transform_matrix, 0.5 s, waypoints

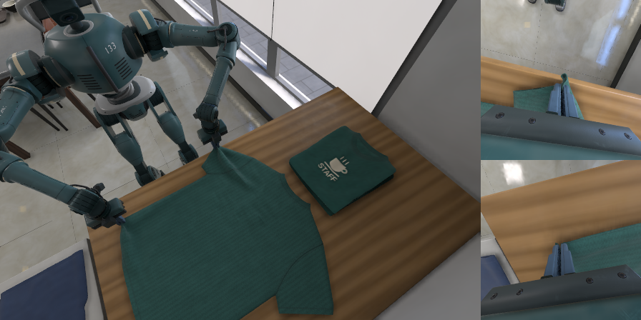R 555 -215 35, -1 0 -100, 0 100 0, 4. L 456 243 35, -1 -1 -100, 0 100 -1, 4. Base. Camera 1013 83 849, -46 22 -86, 52 85 -6
right matrix: -1.000 -0.004 -0.008 0.555 -0.003 1.000 -0.003 -0.215 0.008 -0.003 -1.000 0.035; gripper: 0.004
left matrix: -1.000 -0.005 -0.007 0.456 -0.005 1.000 -0.010 0.243 0.008 -0.010 -1.000 0.035; gripper: 0.004
base: 0.000 0.000 0.000

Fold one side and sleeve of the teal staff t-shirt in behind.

right matrix: -1.000 0.000 0.000 0.496 0.000 1.000 0.000 -0.214 0.000 0.000 -1.000 0.035; gripper: 0.001
left matrix: -1.000 -0.002 0.001 0.397 -0.002 1.000 -0.001 0.243 -0.001 -0.001 -1.000 0.035; gripper: 0.002
